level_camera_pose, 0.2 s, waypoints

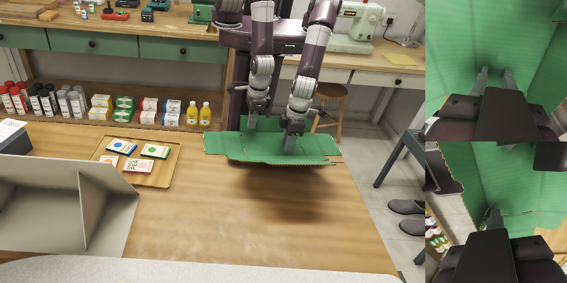R 181 602 867, 0 100 -1, 7 -1 -100, 0. L 307 638 807, 0 100 0, 2 0 100, 36. Base. Camera 1473, 4 62 78, 100 -7 0
R545651467500600499507499400000 L577660452500600500502500600036 B500500500

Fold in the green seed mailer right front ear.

R547651469501600499507499400000 L577662452500600500502500600036
